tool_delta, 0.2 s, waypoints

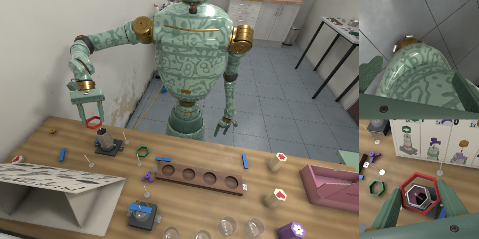R -335 495 459, 17 77 -62, -96 -1 -27, 56. L 355 1049 843, -25 90 -35, -78 -40 -48, 110. Base. Camera 1522, 2 72 69, 100 -3 0

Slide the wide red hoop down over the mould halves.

R493490513501500499490 L500500500499500500500 B500499500
